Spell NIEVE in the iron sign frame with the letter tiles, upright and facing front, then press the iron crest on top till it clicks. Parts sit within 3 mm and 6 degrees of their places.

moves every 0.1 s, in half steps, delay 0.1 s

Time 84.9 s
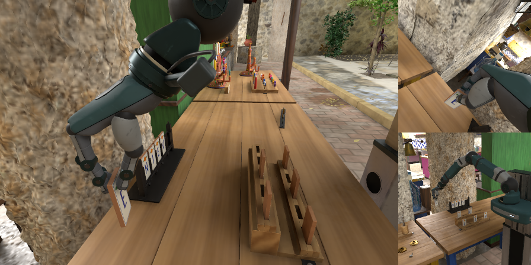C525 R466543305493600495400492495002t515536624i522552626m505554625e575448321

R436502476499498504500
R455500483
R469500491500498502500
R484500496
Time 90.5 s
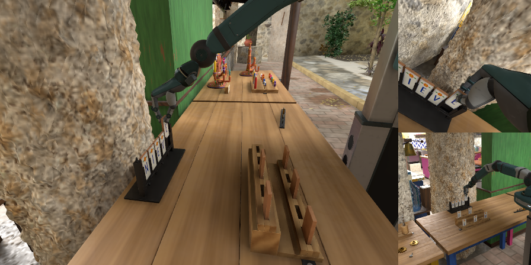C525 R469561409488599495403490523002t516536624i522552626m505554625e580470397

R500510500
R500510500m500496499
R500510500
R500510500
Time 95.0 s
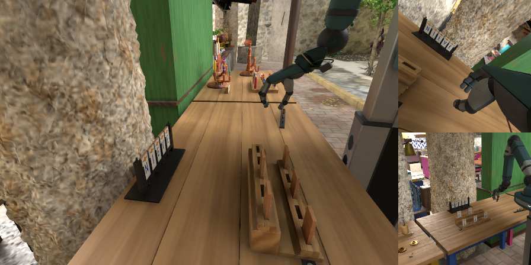C525 R566559420491599505407490536031t516524624i522570625m505569625e610422407

R540586507502504498500
R520582504
R506568502
R502548502
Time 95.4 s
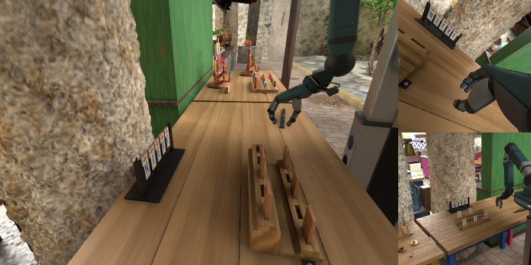C525 R571575421492599506408490538031t516524624i522570625m505569625e598437413

R500530500
R500516500
hold
hold
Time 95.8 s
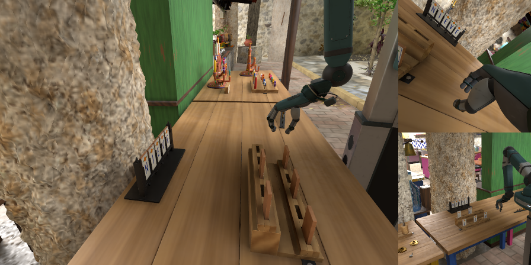C525 R571579421492599506408490538031t516524624i522570625m505569625e596442415

hold
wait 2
B494500500
B484500500
B472500499
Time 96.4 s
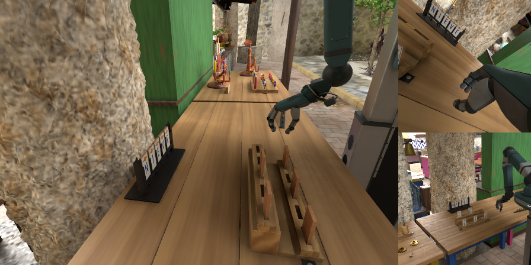C525 R572579423492599506408490537031t516524624i522570625m505569625e597442417

B461500497
B451500496
B443501497
B437501498
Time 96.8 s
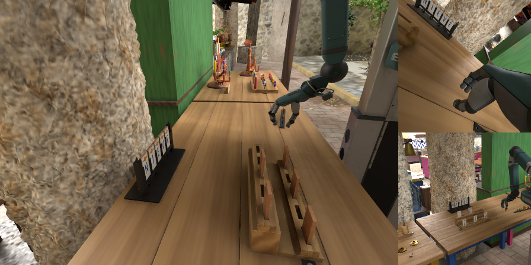C525 R579579442492599506408490538031t516524624i522570625m505569625e604442435

B434500500
B432500501
B433500499
B435501499
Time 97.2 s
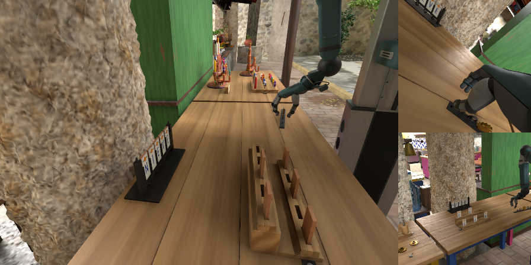C525 R590579468492599506408490538031t516524624i522570625m505569625e615442461

B440500500
B447500501
B456500501
B466500499
